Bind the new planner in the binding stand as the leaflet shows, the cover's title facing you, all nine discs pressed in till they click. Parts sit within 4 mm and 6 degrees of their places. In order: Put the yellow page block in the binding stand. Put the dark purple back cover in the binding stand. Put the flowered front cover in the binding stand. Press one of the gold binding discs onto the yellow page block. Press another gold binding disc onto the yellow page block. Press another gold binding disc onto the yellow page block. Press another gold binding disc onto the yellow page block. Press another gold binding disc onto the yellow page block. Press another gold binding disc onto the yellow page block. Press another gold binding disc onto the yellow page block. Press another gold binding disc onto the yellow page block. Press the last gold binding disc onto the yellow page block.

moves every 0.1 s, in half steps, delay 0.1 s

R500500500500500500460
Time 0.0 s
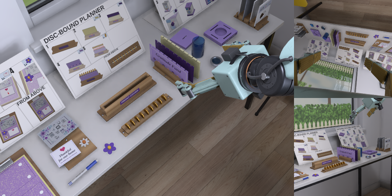C553 R532689417461564566422514439176e616529341

R500506510494508503460
R498516525485518508460
R497530545474534516500
R498542563461550524460
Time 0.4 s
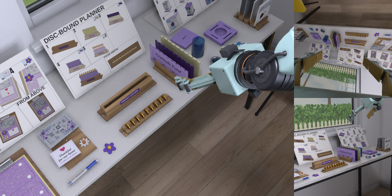C553 R532691421464567565416507446159e615530342

R496548574454558532460
R494548578453560536460
R496546576455558538460
R496544576458558539460
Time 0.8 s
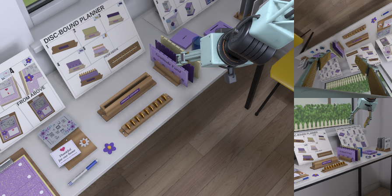C553 R531701436473580554404474491101e611536354

R496544576458558541460
R496542576458556543460
R496542576460556543460
R494542578461558545473
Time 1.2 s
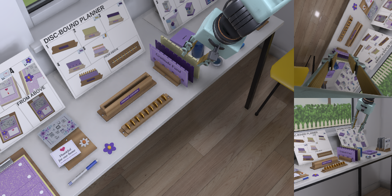C553 R530711452469586540423453542044e610543371

R493536572466552542500
R496532565472544537500
R494526562477540534500
R494532566476544536500
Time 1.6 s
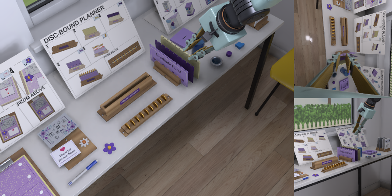C553 R529721466459585533460451578024e611551388

R494542576473552543500
R493554584473560549500
R496560588474562551500
R496566590478564550500
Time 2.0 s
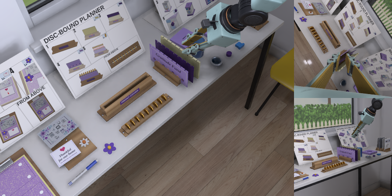C553 R527731482447577535510465593024e611562403

R497572592482564550500
R496574586487562547500
R498568577492556540500
R499552559497544531500
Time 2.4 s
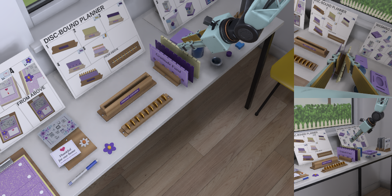C553 R526745502442565549558490581024e607581418

R498538539501530520500
R499522518504518512500
hold
hold
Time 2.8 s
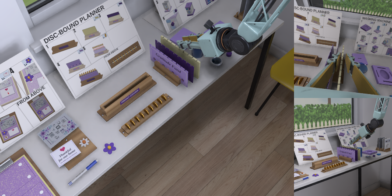C553 R526752510444558559573501568024e601594424

hold
hold
hold
R497514505
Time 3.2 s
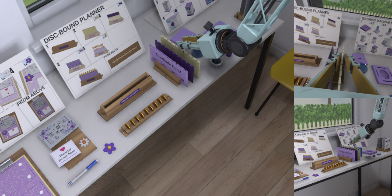C553 R526752509444557560573500568024e600594423

R491528508
R487538510
R489538510
R491534509
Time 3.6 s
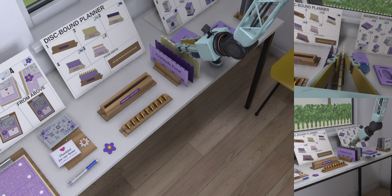C553 R524758511444558560573500568024e598599425

R493528507
R496514503
hold
hold
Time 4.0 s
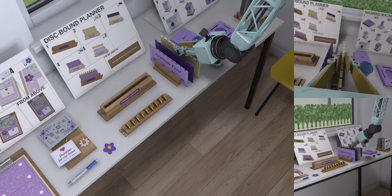C553 R523763512444557560573500568024e597604427

R500500500498500500476
R500500500
R500498500500500500500
hold
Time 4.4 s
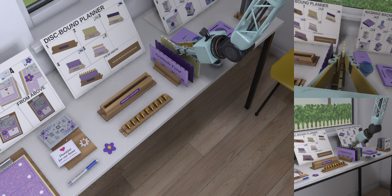C553 R523762512444558560573500568011e597604427

hold
hold
R500496500
R500476500
R500450500
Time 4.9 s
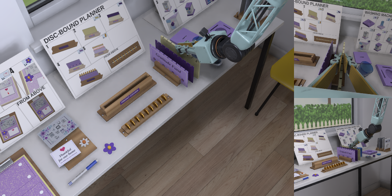C553 R523762512444558560573500568007e597604427

R502420500
R500402500
R498392498
R493396497500496500500
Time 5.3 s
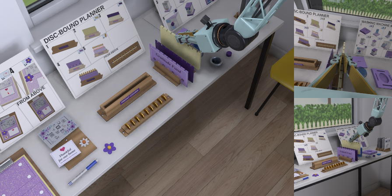C553 R523744512444558560573500568007e601592422

R478420487500484500500
R462450476500472500500
R452478469500464502500
R450494468501460504500
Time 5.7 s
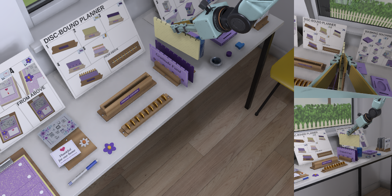C553 R517729508438559552564499577007e606579416

R450500466499460504500
R450502466498460502500
R452500463498458502500
R452500465498458502500
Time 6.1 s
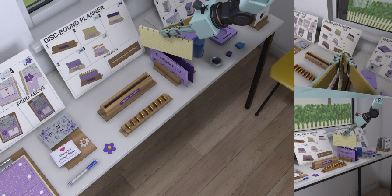C553 R506729501426558533541499591007e608581419

R452500465498460502500
R450502466498460502500
R450502466500462502500
R452502465500462502500
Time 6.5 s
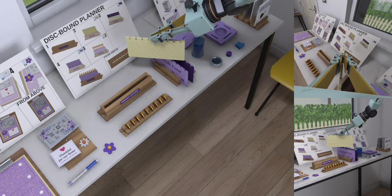C553 R496729494420559511513500599007e607587423

R452502463499462504500
R450502466499460504500
R450510466500460502500
R450518464500462502500
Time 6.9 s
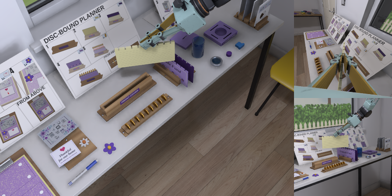C553 R485729487420559487484500599007e604596427

R450530464500464502500
R450538464500464500500
R450544464502464500500
R448546464502466500500
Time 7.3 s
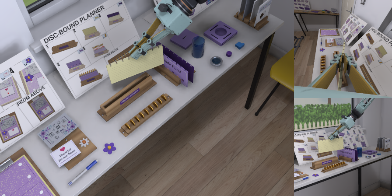C553 R475735479429561466457501590007e596613431

R450546466502468502500
R452542467502470502500
R463532474500478502500
R475522482500486502500
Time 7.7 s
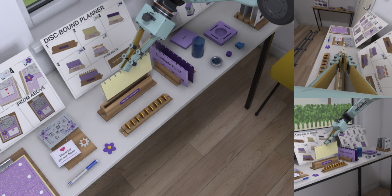C553 R465745472442564450436501577007e585638432

R489510492499492504500
R498504498
R500500502
hold
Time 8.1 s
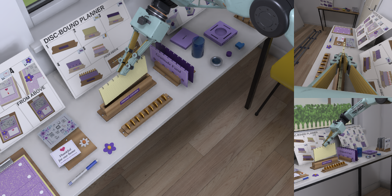C553 R463747470443563447432500573007e582649432

R500502500
R500510500
R500518500
R500522498
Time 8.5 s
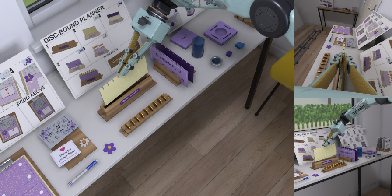C553 R463748470443563447432500573007e582650432

R500516498498500500500
R495510497498500502500
R495510497497500505500
R500512500495500507500
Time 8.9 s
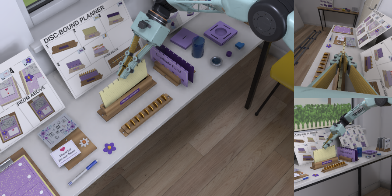C553 R462752470443562446432501573007e582654433

R505518505493500507500
R507524505493500505500
R505528505495500505500
R505530503
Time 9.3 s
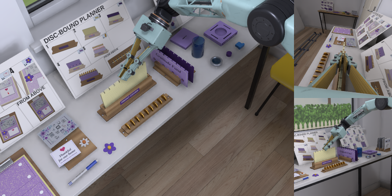C553 R463756470441558444432501573007e583660434

R502534502
R500520502
hold
hold
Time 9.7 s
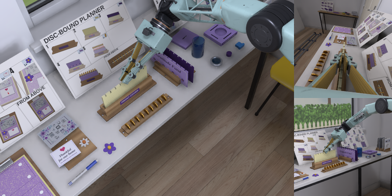C553 R463761471440557443431501573007e584667435

hold
hold
R502500498500500500510
R502500500500500500508
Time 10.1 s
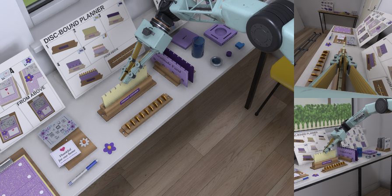C553 R463761471440557444432501573007e584667435

R500500500
hold
R500498500
R500476500
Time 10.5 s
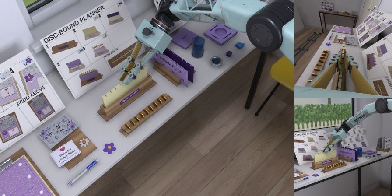C553 R463761471440557444432501573016e584667435

R502458502500502500500
R513462508500512500500
R527480516500522500500
R535488519502526498500
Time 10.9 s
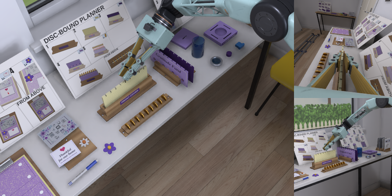C553 R465755472437556447436501577016e585656435

R538490520502528498500
R542494522501532496500
R549500527501538496500
R556498531501544496500
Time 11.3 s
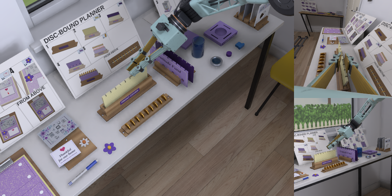C553 R473754477426556463456501590016e591634435

R562500534501550496500
R566500534501550494500
R564500532501548494500
R558500533501546494500
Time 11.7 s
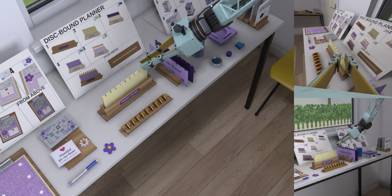C553 R487753484417556492491501600016e598614433

R554502532501546494500
R553502530501544496500
R551502528501544496500
R550500530501544496500
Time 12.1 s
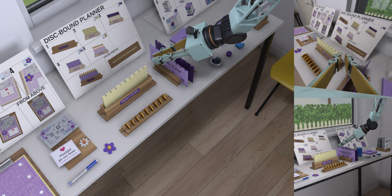C553 R499754491420557519524501597016e601603429

R550498530502544498500
R550498532502546498500
R550500532502546498500
R548500531502546498500
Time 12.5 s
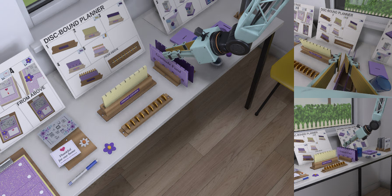C553 R511754497430558543553502585016e599597425

R541500528502540498500
R530498520503532495500
R514496514504520497500
hold
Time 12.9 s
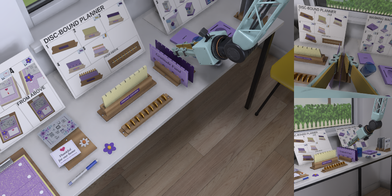C553 R520754501443558558572501570016e596595420

hold
R494498501
hold
hold
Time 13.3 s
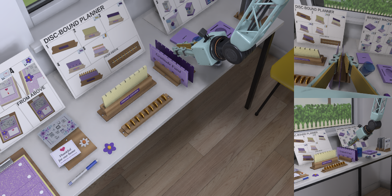C553 R520754502444558560573500568016e595595419

R496498501
R496498503
hold
hold
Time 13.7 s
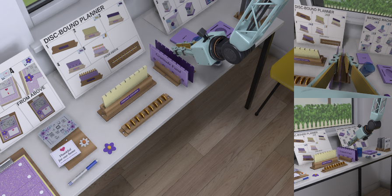C553 R519754502445558560573500568016e594595419

hold
R495516505
R491530508
R489536510
R493528507
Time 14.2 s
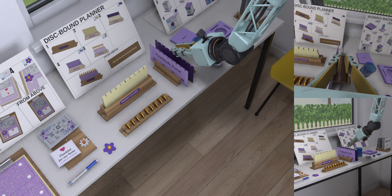C553 R518757503445558560573500568016e593598420

R497516505
hold
hold
R500500500500500500484
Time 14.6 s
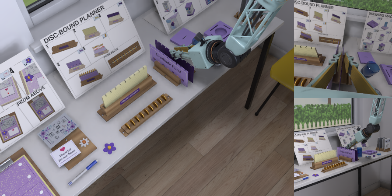C553 R517761504445558560573500568016e592602422

hold
hold
hold
hold
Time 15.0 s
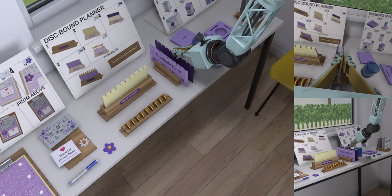C553 R517761504445558560573500568001e592602422

hold
R500494500
R500474500
R500448500
R500418498
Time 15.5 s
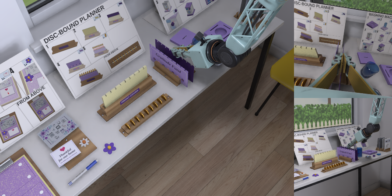C553 R517759504444557560573500568000e593600421

R500398498
R498390498498498498500
R492396499500494498500
R476424492500482500500
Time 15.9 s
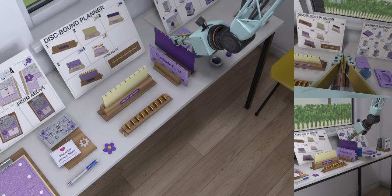C553 R517739504444558560573500568000e598584414

R463454482500470502500
R454482477500462502500
R451494475498458502500
R453500475498458502500
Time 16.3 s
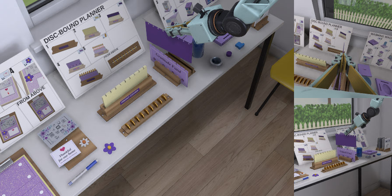C553 R510728501436558550560499580000e604577412

R454502477498458502500
R453500475499456504500
R455502473496458503500
R455504475496458503500
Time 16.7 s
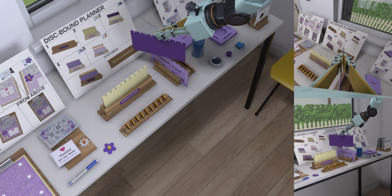C553 R500727495424559529535499594000e606581417

R455500475498458502500
R453502475498458502500
R453502473498460502500
R455502473498460502500
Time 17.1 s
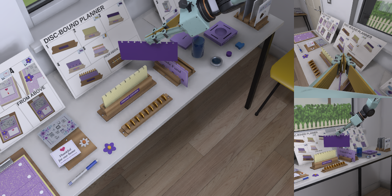C553 R490727490419559506507500600000e605588423

R453502473499460504500
R453502473499460504500
R453502475499462504500
R453502475499462504500
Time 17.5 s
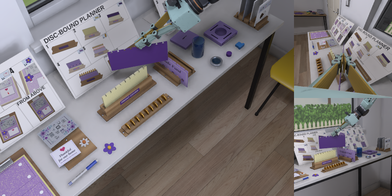C553 R481727485422559482478500597000e601600428

R453502475499462504500
R453502473499462504500
R455504475499462504500
R460514476499466504500
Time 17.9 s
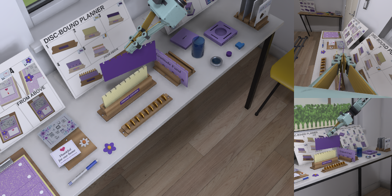C553 R471727479430560461451500587000e593618431

R462524478499472504500
R472544478498480502500
R485570484502490500500
R494580489502498500500
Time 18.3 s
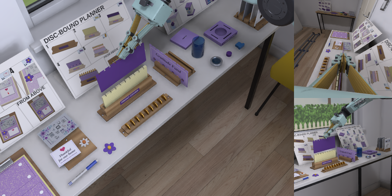C553 R464731475442562447433501574000e585643433

R499566494504500497500
R500540498
hold
R500502498
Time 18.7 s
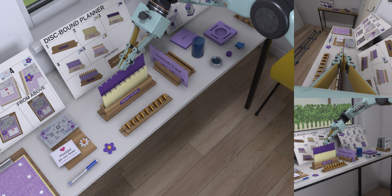C553 R463745473443563447432500573000e583652433

hold
hold
hold
hold
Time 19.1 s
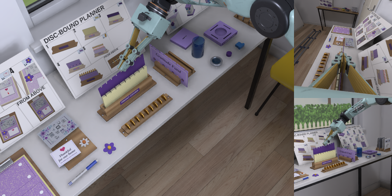C553 R463745473444564447432500573000e583651433

R502500500
hold
hold
hold
hold
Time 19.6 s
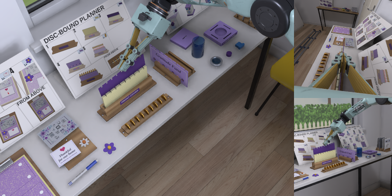C553 R463745473443564448432500573000e583651433

R502512498
R501524496
R499526496
R497518496
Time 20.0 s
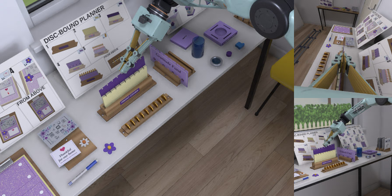C553 R463748472444564447432500573000e583652433

R497510496498502502500
R495510497499502504500
R500514502497500507500
R507518505495500509500
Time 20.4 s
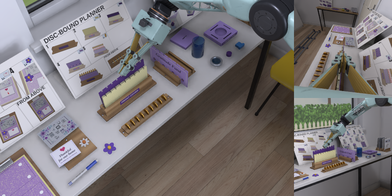C553 R463751472442562447432499574000e583654433

R507524507493500507500
R507526507
R503524504498500502500
R502518502
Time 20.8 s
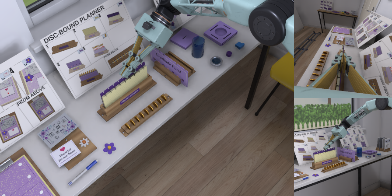C553 R464756473440558445432500573000e584661435

hold
hold
hold
R500500500
